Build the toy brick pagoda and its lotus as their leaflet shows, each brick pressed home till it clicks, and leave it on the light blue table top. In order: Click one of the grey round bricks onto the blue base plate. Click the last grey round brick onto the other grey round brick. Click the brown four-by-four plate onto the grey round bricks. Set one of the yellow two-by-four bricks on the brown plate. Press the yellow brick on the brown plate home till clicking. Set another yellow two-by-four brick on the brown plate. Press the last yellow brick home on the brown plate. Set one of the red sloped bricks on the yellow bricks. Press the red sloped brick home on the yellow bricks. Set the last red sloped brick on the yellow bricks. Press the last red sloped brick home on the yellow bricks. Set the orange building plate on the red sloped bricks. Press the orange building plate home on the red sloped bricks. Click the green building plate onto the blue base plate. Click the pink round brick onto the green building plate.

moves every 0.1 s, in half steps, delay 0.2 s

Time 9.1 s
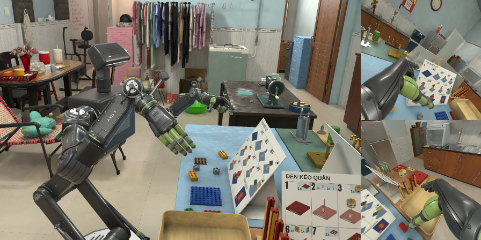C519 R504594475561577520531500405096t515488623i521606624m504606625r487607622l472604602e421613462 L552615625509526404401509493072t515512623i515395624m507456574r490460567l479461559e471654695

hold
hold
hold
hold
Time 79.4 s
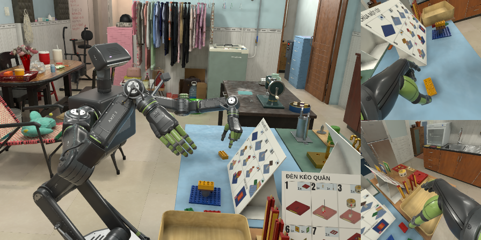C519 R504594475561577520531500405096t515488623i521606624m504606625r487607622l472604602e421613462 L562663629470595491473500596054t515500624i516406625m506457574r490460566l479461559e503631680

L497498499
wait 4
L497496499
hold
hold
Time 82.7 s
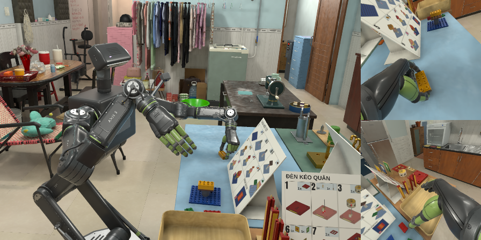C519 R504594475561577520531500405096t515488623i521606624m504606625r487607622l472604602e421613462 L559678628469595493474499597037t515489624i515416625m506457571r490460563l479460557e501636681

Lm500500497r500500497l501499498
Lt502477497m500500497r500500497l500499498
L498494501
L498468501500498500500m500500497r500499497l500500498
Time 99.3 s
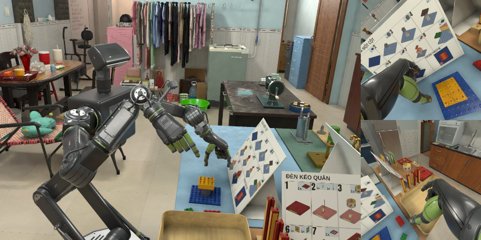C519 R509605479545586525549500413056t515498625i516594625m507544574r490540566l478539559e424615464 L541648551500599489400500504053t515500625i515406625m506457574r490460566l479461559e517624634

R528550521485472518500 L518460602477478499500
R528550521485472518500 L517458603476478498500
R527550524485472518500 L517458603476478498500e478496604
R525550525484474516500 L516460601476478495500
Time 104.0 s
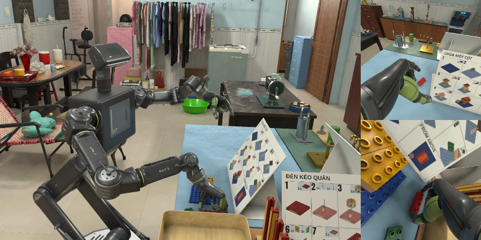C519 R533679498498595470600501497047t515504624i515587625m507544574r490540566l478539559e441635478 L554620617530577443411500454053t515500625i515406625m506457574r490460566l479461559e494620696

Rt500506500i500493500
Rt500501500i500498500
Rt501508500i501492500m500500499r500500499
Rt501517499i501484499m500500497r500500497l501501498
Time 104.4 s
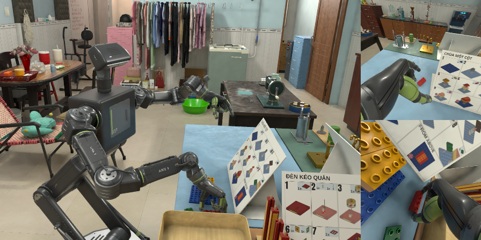C519 R533678498499595470600500497041t515507624i515583625m507544574r490540566l478539559e441635478 L554620617530577443411500454053t515500625i515406625m506457574r490460566l479461559e494620696

R497494499t502524498i502477497
R497480499t501523498m500500497r500500497l501501497
R497462499t501524497i502477496m500500497r500500497
R499454498m500500497r500500497l501500498e509476495
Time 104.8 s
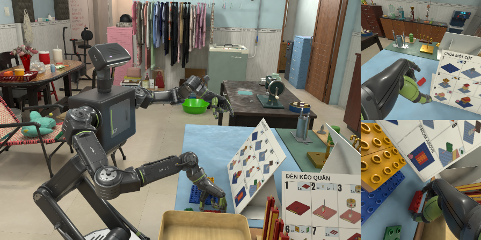C519 R533677498499595470600500497039t515508624i515581625m507544571r490540564l479540557e441634478 L554620617530577443411500454053t515500625i515406625m506457574r490460566l479461559e494620696

R497456499m500500497r500500497l500500498e509474495
R497462499
R497468499m500500497r500501497l500500498
R497480499
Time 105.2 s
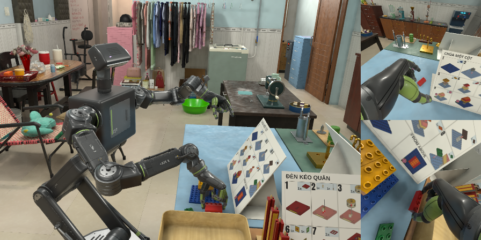C519 R533668498499595470600500497039t514509624i515581625m507544568r490540560l479540555e442630477 L554620617530577443411500454053t515500625i515406625m506457574r490460566l479461559e494620696

R498492501m500500497r500501497l500501498
hold
Rm500501498r500501498l500501498
hold
Re502482495
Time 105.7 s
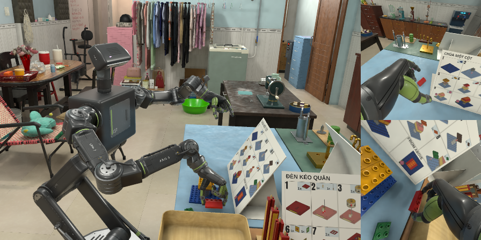C519 R533666498499595470600500497039t514509624i515581625m507544564r490541557l478541552e443629476 L554620617530577443411500454053t515500625i515406625m506457574r490460566l479461559e494620696

Rm500500499r499502499l500501499e503462489
Re502452487
Re504452491
Re503456494
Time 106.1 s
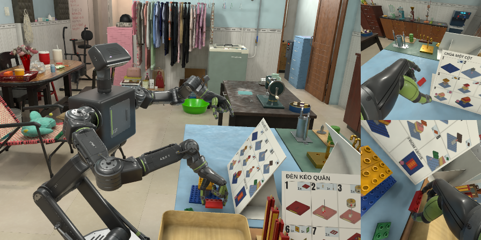C519 R533666498499595470600500497039t514509624i515581625m507545563r490543556l478542551e443622475 L554620617530577443411500454053t515500625i515406625m506457574r490460566l479461559e494620696

R498498501e504454495
Re506464499
hold
hold
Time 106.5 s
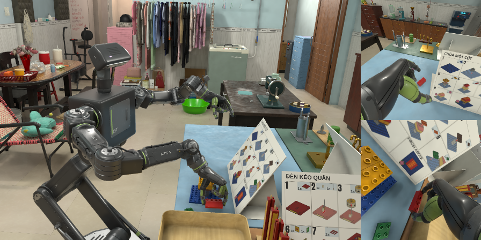C519 R533666498499595470600500497039t514509624i515581625m507545563r490543555l478542550e444613473 L554620617530577443411500454053t515500625i515406625m506457574r490460566l479461559e494620696

hold
R497474499500496500500
R497454499500490500500
R496452505500478500500
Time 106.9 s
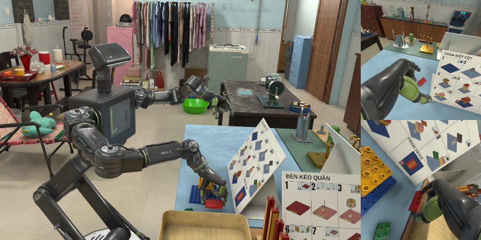C519 R533664498499595470600501498039t514509624i515581625m507545563r490543555l478542550e443612473 L554620617530577443411500454053t515500625i515406625m506457574r490460566l479461559e494620696

R496462509500468500500
R497470515500464500500
R496474521502464499500
R496478525502464499500
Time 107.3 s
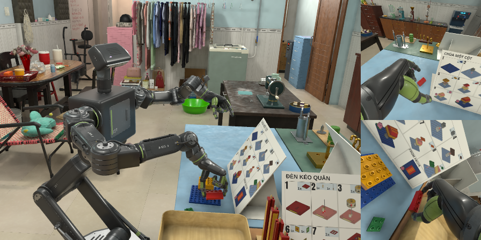C519 R533656501505595470598501518039t514509624i515581625m507545563r490543555l478542550e441609471 L554620617530577443411500454053t515500625i515406625m506457574r490460566l479461559e494620696

R495482528500464500500
R496488530500464500500
R496490530502464499500
R496494530502464499500
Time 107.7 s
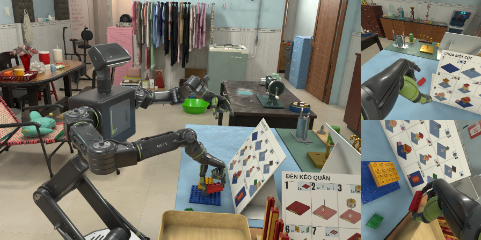C519 R533652507513595473590500544039t514509624i515581625m507545563r490543555l478542550e440608470 L554620617530577443411500454053t515500625i515406625m506457574r490460566l479461559e494620696

R494494531500464500500e506496503
R495496532500464500500
R495496532500464500500
R497500531500464500500
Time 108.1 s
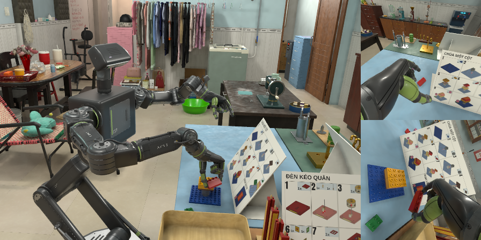C519 R533651514520595477575500567039t514509624i515581625m507545563r490543555l478542550e440608471 L554620617530577443411500454053t515500625i515406625m506457574r490460566l479461559e494620696

R497498531502462499500
R496500530502462499500
R496500530500464500500
R496500530500464500500
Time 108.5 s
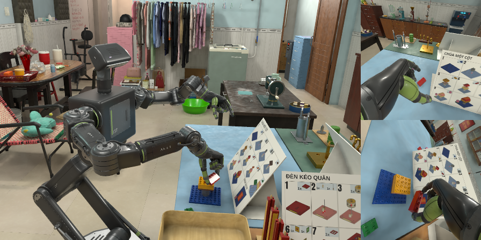C519 R533651521526595485553499585039t514509624i515581625m507545563r490543555l478542550e443611473 L554620617530577443411500454053t515500625i515406625m506457574r490460566l479461559e494620696

R497500531500464500500
R496502530500464500500
R496504530500466500500e525506520
R496512525500472500500e521506518
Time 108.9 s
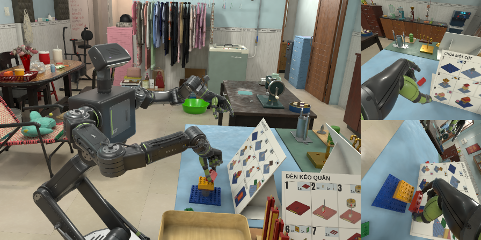C519 R532652528529595492529499596039t514509624i515581625m507545563r490543555l478542550e447613476 L554620617530577443411500454053t515500625i515406625m506457574r490460566l479461559e494620696

R496516521500480500500
R497512511501490502500
hold
hold
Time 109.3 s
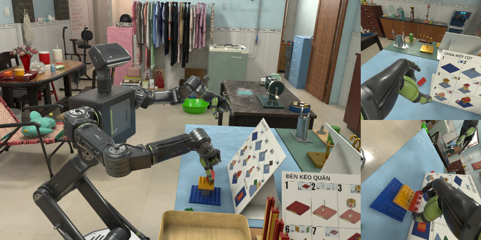C519 R532655533529596497514499599039t514509624i515581625m507545563r490543555l478542550e450615479 L554620617530577443411500454053t515500625i515406625m506457574r490460566l479461559e494620696

R496498497
R497500499499500498500
R497506504
R499512510
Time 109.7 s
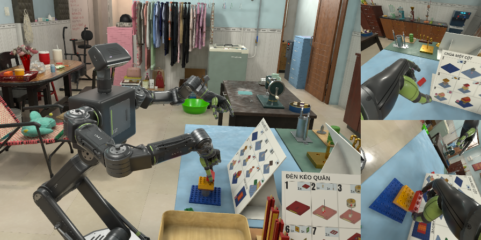C519 R532655533529596497514499599039t514509624i515581625m507545563r490543555l478542550e450615479 L554620617530577443411500454053t515500625i515406625m506457574r490460566l479461559e494620696

R498516508
R497514504
R498508501
hold
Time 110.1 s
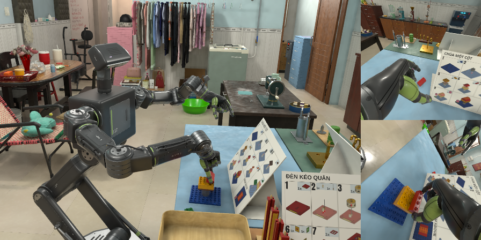C519 R532658534530595496513500599039t514509624i515581625m507545563r490543555l478542550e451617479 L554620617530577443411500454053t515500625i515406625m506457574r490460566l479461559e494620696

R497498499
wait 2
R497498499
R497500499502502499500
R497502499
R497504499
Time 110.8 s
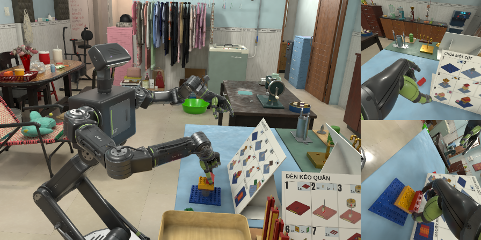C519 R532659535530595496514499599039t514509624i515581625m507545563r490543555l478542550e450617479 L554620617530577443411500454053t515500625i515406625m506457574r490460566l479461559e494620696

R497504499
R497504499
R497504499
hold
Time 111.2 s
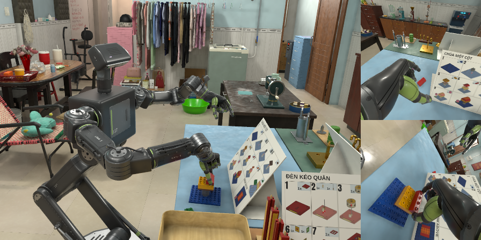C519 R532660535530595497514499599039t514509624i515581625m507545563r490543555l478542550e450618479 L554620617530577443411500454053t515500625i515406625m506457574r490460566l479461559e494620696

hold
R499502498
R502500499500502500500
R500500500
R497500502
R494500501
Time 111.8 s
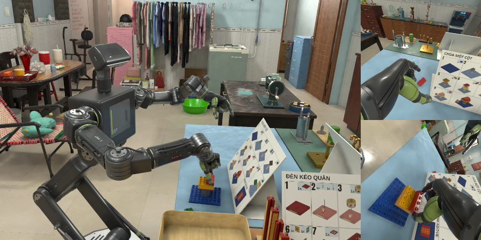C519 R533660535530595497515499599039t514509624i515581625m507545563r490543555l478542550e451618480 L554620617530577443411500454053t515500625i515406625m506457574r490460566l479461559e494620696

R493500499
R495500496
R499500494
R502500495
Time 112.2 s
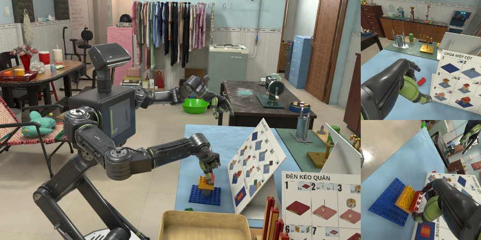C519 R532660535530595497515499599039t514509624i515581625m507545563r490543555l478542550e450618479 L554620617530577443411500454053t515500625i515406625m506457574r490460566l479461559e494620696

R502500499
R499500503
R497500504
R497504502
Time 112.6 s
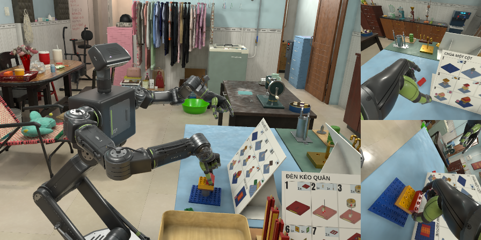C519 R533660534530595497515499599039t514509624i515581625m507545563r490543555l478542550e450618479 L554620617530577443411500454053t515500625i515406625m506457574r490460566l479461559e494620696

R496506500
R496506497
hold
hold
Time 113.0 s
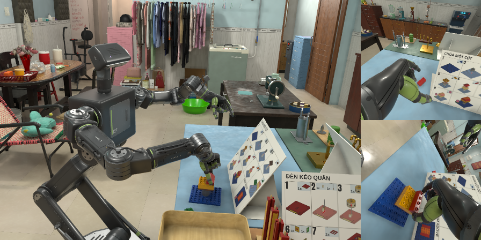C519 R532660535530595496515499599039t514509624i514581625m507545563r490543555l478542550e450618479 L554620617530577443411500454053t515500625i515406625m506457574r490460566l479461559e494620696

R497502499t501512500i501488499
R497498499t499500500i500499500
Rt500498500i500502500
R497494499t500496500i500504500
R497480499499500503500t501491500i501511500m500499503r500499502l500499501
R499464503501500506500t501491500i500512500m500499507r501496503l501497503
R505466518502500515500t501496500i500508500m500498507r500499505l501498504
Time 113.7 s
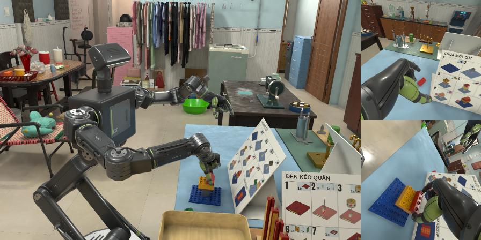C519 R532660535530595496515499599045t513505624i514585625m507545563r490543556l478542550e451617480 L554620617530577443411500454053t515500625i515406625m506457574r490460566l479461559e494620696

R510480534504500523500t501500500i500502500m500500506r500499504l501499506e543474540
R511490544504500528500m500500505r500500507l501500505e550482552
R512496546504500528500e548488558
R508502539502500524500l500499502
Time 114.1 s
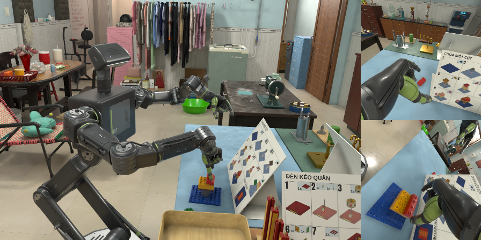C519 R534654539517599498515499599055t515499624i514595625m507543571r490541561l478540556e459613487 L554620617530577443411500454053t515500625i515406625m506457574r490460566l479461559e494620696

R507502528502500520500l500500502
R502502515501500511500m500500501r500500501
hold
hold
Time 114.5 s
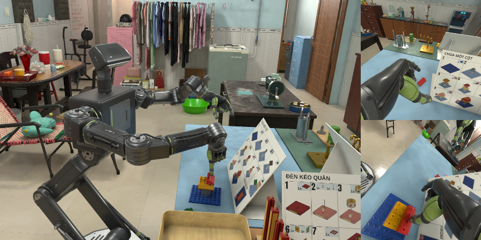C519 R535655547500600500515500599054t515500624i514594625m507543574r490540566l479539559e466612496 L554620617530577443411500454053t515500625i515406625m506457574r490460566l479461559e494620696

R497502499
R497506499
R497508499
R497508499
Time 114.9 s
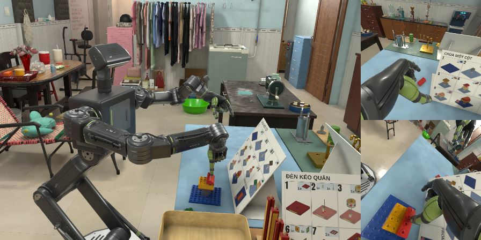C519 R535655548500600500515500599054t515500624i514594625m507543574r490540566l479539560e465612496 L554620617530577443411500454053t515500625i515406625m506457574r490460566l479461559e494620696

R496510500
R495512498
R496512497
Rt501503501
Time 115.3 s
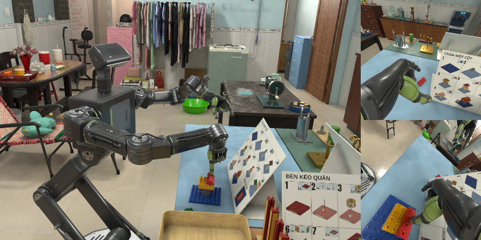C519 R535656548500600499515501599056t514498624i514594625m507543574r490540566l479539560e466612497 L554620617530577443411500454053t515500625i515406625m506457574r490460566l479461559e494620696

hold
Rt501503501
R495512496t502503501
R496516497t502504501
R495520498
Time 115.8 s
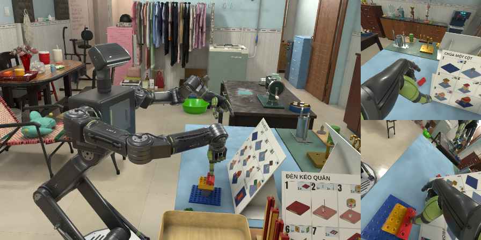C519 R535656548500600499515501599056t514498624i514594625m507543574r490540566l479539560e466612497 L554620617530577443411500454053t515500625i515406625m506457574r490460566l479461559e494620696

R495522498
R495524498
R496526497t501506500
R496530497
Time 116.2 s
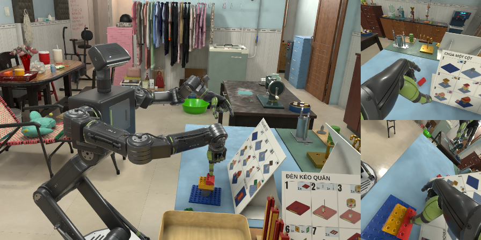C519 R535657548500600498515502599057t515497624i514594625m507543574r490540566l479539560e466612497 L554620617530577443411500454053t515500625i515406625m506457574r490460566l479461559e494620696

Rt502508501
Rt502509501
Rt504510501
hold
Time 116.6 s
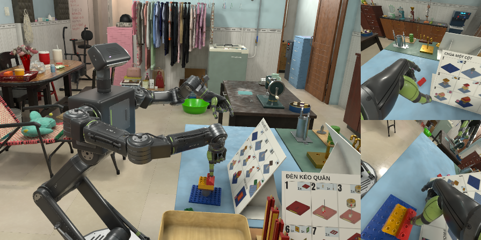C519 R535657549500600497515503599057t513496624i514594625m507543574r490540566l479539560e466613497 L554620617530577443411500454053t515500625i515406625m506457574r490460566l479461559e494620696

Rt504511501
R494520494
R495514491t505511502
R494510490
R493506488t505509502
